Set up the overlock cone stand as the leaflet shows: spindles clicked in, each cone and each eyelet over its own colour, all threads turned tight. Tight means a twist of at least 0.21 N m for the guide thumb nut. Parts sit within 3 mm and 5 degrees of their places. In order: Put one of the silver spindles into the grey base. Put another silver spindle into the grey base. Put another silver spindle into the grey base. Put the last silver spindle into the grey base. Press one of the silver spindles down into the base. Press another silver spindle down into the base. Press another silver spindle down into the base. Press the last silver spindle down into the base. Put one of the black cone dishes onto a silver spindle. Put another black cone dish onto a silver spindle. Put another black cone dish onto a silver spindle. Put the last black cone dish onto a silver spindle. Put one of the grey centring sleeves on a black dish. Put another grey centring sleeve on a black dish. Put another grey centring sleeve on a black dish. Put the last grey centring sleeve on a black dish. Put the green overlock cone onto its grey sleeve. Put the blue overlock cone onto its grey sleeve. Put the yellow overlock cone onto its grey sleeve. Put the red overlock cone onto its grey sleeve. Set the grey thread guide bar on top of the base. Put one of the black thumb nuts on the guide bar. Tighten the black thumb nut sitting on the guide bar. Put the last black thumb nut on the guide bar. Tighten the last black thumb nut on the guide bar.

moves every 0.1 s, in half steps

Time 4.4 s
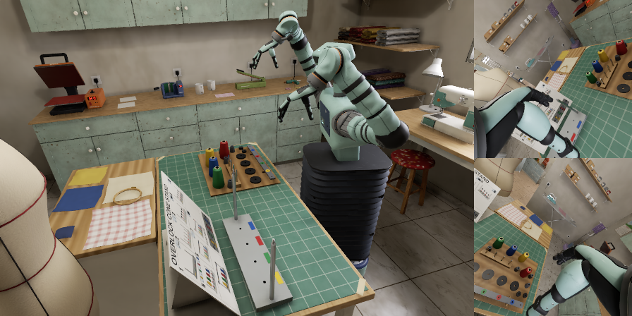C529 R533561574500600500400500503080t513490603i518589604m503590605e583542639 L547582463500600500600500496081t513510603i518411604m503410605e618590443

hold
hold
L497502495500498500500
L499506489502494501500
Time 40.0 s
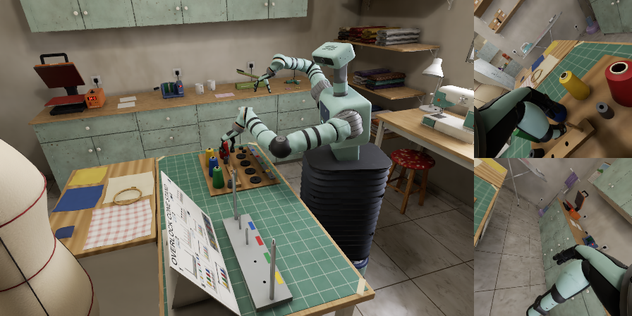C529 R538617677500600500411500545080t513490603i518589604m503590605e620591705 L484657555500600500596500529019t513477604i520445605m505445605e542626495

L503546497
L503548497
L502538499500498500500
L502522499
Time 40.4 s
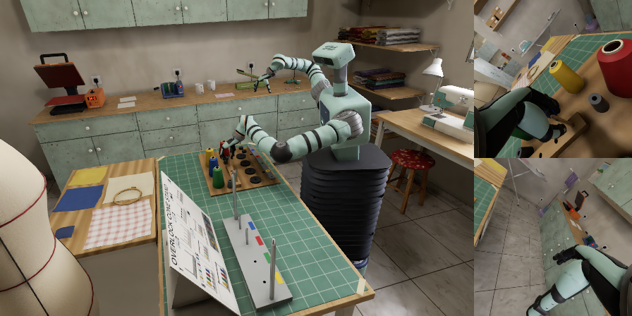C529 R538617677500600500411500545080t513490603i518589604m503590605e620591705 L484668555500600500596500529019t513477604i520445605m505445605e543631496

L502510499
hold
hold
Lt500498500i500503500m500502500
Lt500496500i500505500m500504500
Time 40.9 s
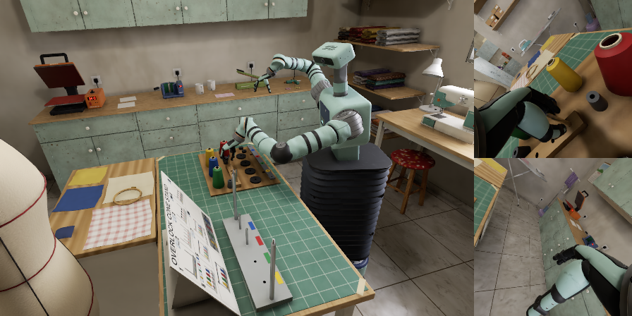C529 R538617677500600500411500545080t513490603i518589604m503590605e620591705 L485670555500600500596500529019t513477604i520445605m505445605e543632496

Li500505500
Lt500496500i500505500m500504500
Lt500497500i500505500m500504500
Lt500497500i500505500m500504500
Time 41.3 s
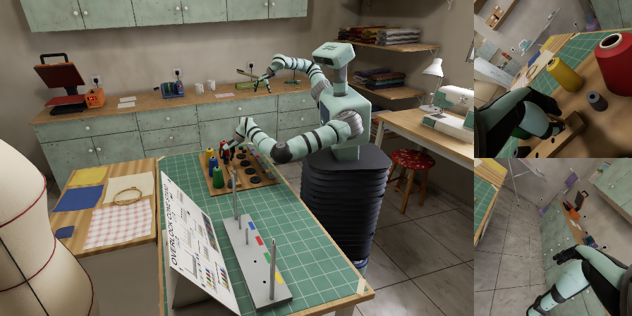C529 R538617677500600500411500545080t513490603i518589604m503590605e620591705 L484670555500600500596500529009t513472604i520451606m505450605e543632496

Lt500496501i500506500m500504501
Lt500496500i500505499m500504500
Lt500495500i500504499m500505500
Lt500498499m500501499
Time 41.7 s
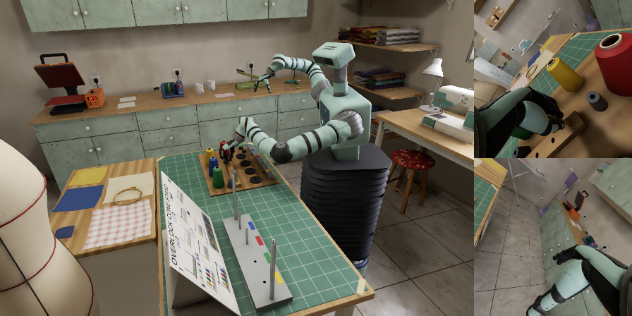C529 R538617677500600500411500545080t513490603i518589604m503590605e620591705 L484670555500600500596500529001t513469605i520456605m505454605e543632496

Lt501495498i499502499m500501499
hold
Li499503499m500502499
Lt500496499
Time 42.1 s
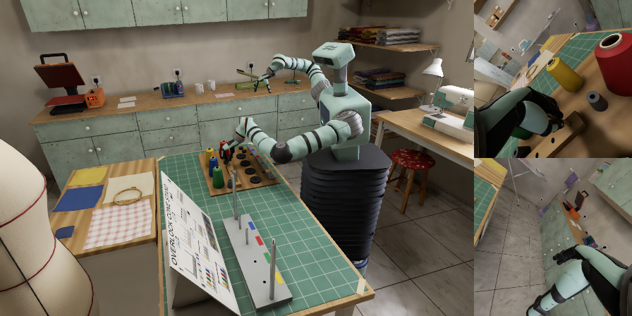C529 R538617677500600500411500545080t513490603i518589604m503590605e620591705 L484670555500600500596500529000t513468604i520457605m505454605e543632496

hold
hold
L502482499
L503466497
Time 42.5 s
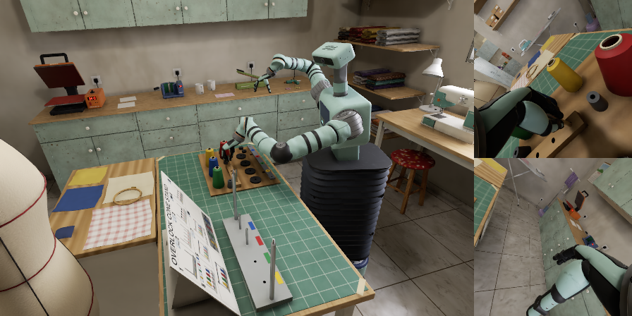C529 R538617677500600500411500545080t513490603i518589604m503590605e620591705 L484669555500600500596500529000t512468604i520457605m505454605e543632496

L506458493
L509458484
L519464458
L531470432
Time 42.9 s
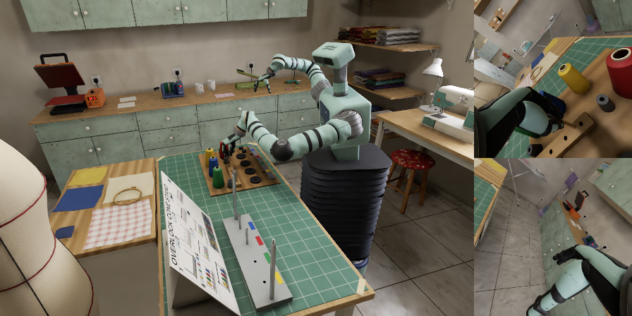C529 R538617677500600500411500545080t513490603i518589604m503590605e620591705 L486661552500600500596500529000t512468604i520457605m505454605e544627491

L539478412
L545486401500500500500
L546490397
L546492395
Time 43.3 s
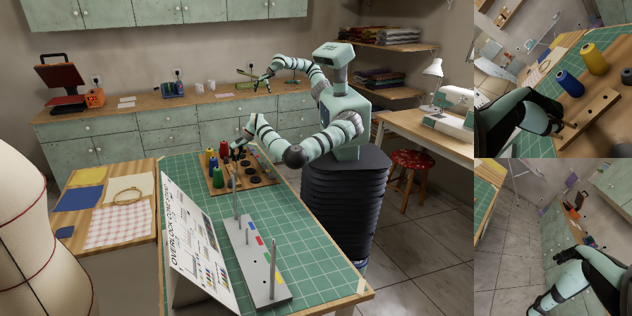C529 R538617677500600500411500545080t513490603i518589604m503590605e621591705 L496657530499600500596501529000t512468604i520457605m505454605e554625471

L548494397
L548498397
L546498397
L544498394
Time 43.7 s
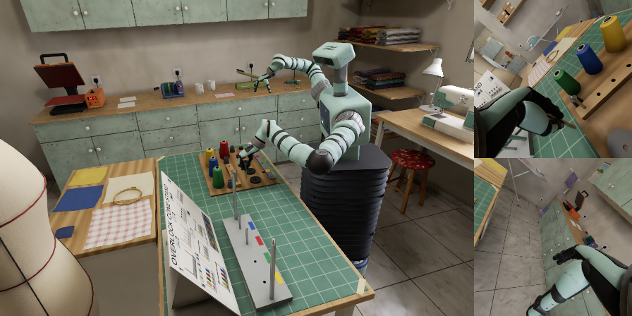C529 R538617677500600500411500545080t513490603i518589604m503590605e620591705 L505657511499600500596501529000t512468604i520457605m505454605e572620453

L540498395
L538498394
L534498393
L530498394
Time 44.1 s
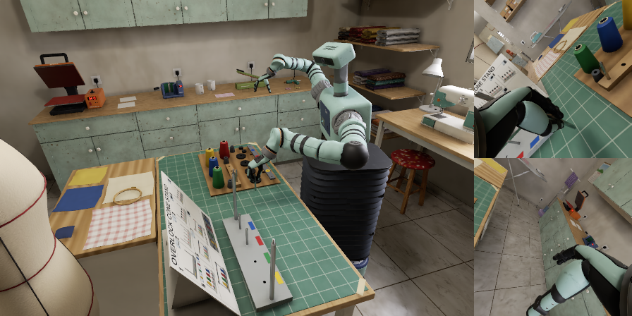C529 R538617676500600500411500545080t513490603i518589604m503590605e620590705 L515657485499600500596501529000t512468604i520457605m505454605e594606442

L525498395
L520496393
L514496391
L508496392
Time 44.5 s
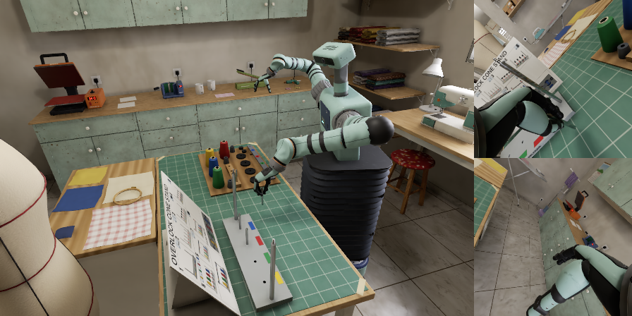C529 R538617677500600500411500545080t513490603i518589604m503590605e620590705 L520657461500600500596500529000t512468604i520457605m505454605e608586445

L499496391
L491498391
L482498392
L475498394
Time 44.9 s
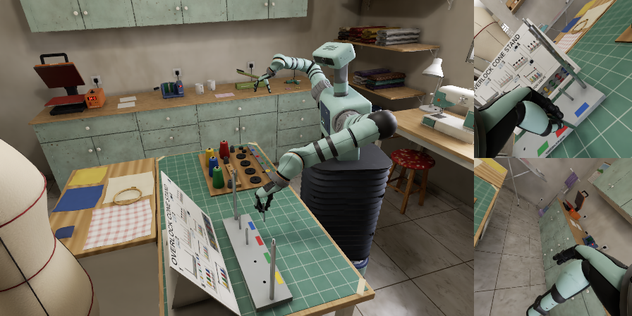C529 R538617677500600500411500545080t513490603i518589604m503590605e620590705 L518657437500600500596500529000t512468604i520457605m505454605e609585445

L471500395
L469502397
L467508400
L471516410
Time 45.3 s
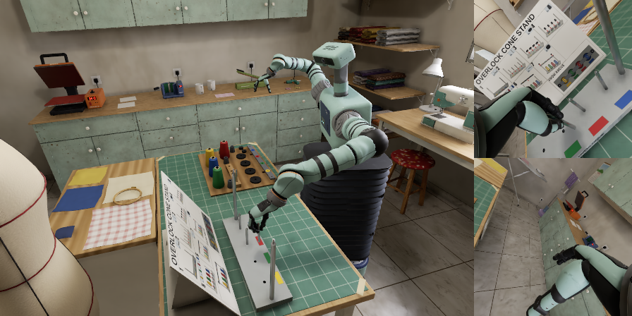C529 R538617676500600500411500545080t513490603i518589604m503590605e620590705 L512658413500600501596500529000t512468604i520457605m505454605e603599442

L480524435t502496499m500503499
L490526466
L495514488
L500502500
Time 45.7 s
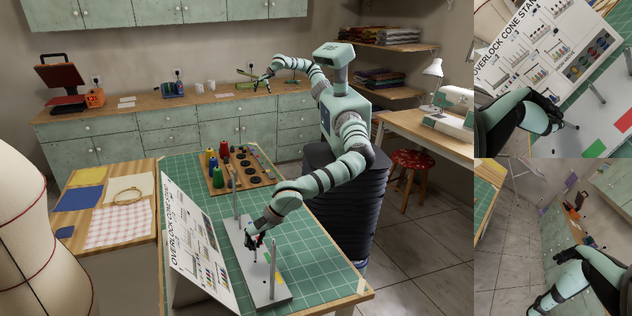C529 R537617676500600501411500545080t513490603i518589604m503590605e620590705 L509664403500600500596500529000t513468604i520457605m506455605e596610442

hold
hold
hold
hold
hold
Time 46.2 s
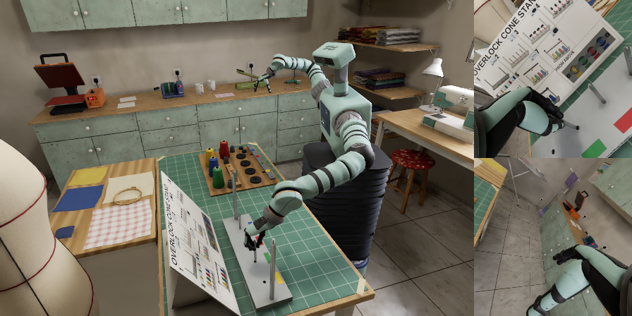C529 R538617676500600501411500545080t513490603i518589604m503590605e620590705 L509664403500600500596500529000t513468605i520457605m506455605e596610442

hold
hold
L503494505
L502496507
hold
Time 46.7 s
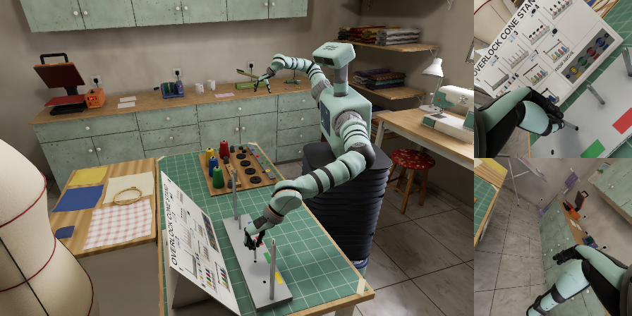C529 R538617676500600501411500545080t513490603i518589604m503590605e620590705 L509664404500600500596500529000t513468605i520457605m506455605e596610441

Lt500495499i500501500
hold
hold
L502500501
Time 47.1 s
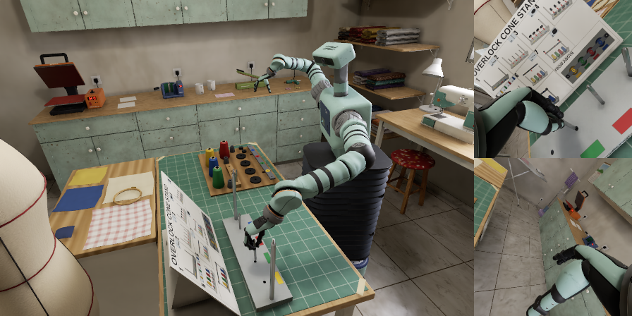C529 R538617676500600501411500545080t513490603i518589604m503590605e620590705 L509664404500600500596500529000t513468605i521456606m506455605e596610441

L502508501500502500500
L502510501t499496499i499503499
L502508499
L502508501
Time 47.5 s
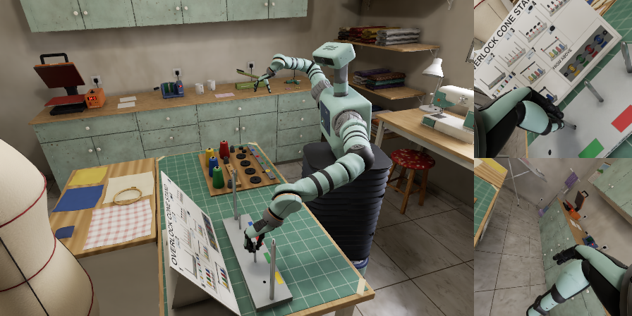C529 R538617676500600501411500545080t513490603i518589604m503590605e620590705 L509666403500600500596500528000t513468605i521457606m506455605e596611442

L501508502
L504508501
L504506501
L504502501
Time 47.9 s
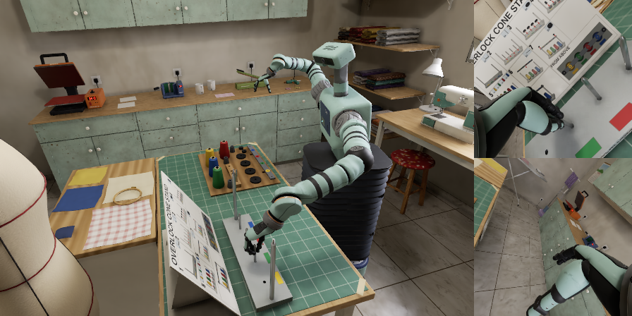C529 R538617676500600501411500545080t513490603i518589604m503590605e620590705 L509669403500600500596500528000t513468605i521457605m506455605e596612442

hold
L502496501
hold
Lt501496499i499501500
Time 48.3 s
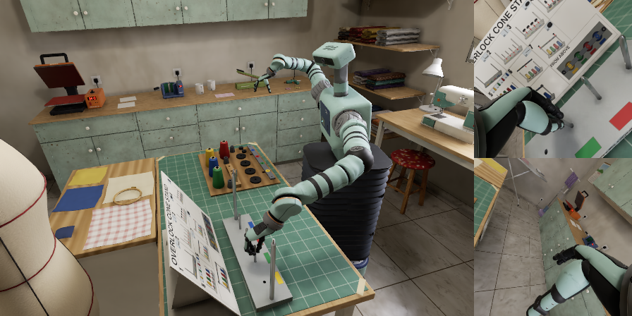C529 R538617676500600501411500545080t513490603i518589604m503590605e620590705 L509669403500600500596500528000t513468605i521457606m506455605e596613442

Lt500498500i500501500m500501500
Lt500501500i500500499m500499500
Lt500501500i501497501m500499500
Lt500502500i500497500m500498500
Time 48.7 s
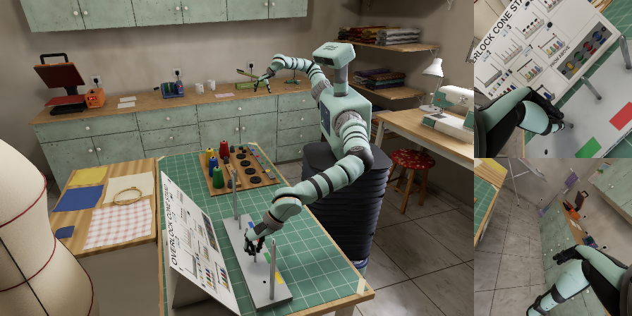C529 R538617676500600501411500545080t513490603i518589604m503590605e620590705 L509669403500600500596500528002t513470605i521457606m506453605e596613442

Lt500502500i500496500m500497500
Lt500504499i500493500m500495499
Lt500509500i500488500m500491500
Lt500508500i500489500m500492500
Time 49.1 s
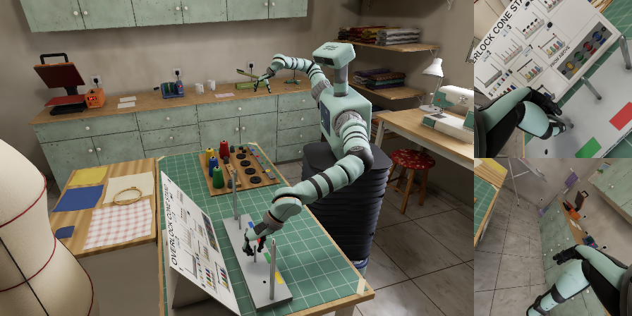C529 R538617676500600501411500545080t513490603i518589604m503590605e620590705 L509669403500600500596500528016t513476605i521447606m506446605e596613442

hold
hold
Lm500499500
Lt500500499
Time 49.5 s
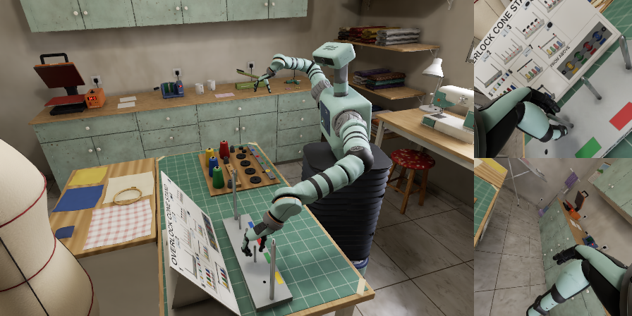C529 R538617676500600501411500545080t513490603i518589604m503590605e620590705 L509669403500600500596500528024t512479605i521443606m506443605e596613442

hold
hold
L501480502
L503458503t500499500i499502499m500502500
L507432512t500498500i499503499m500501500
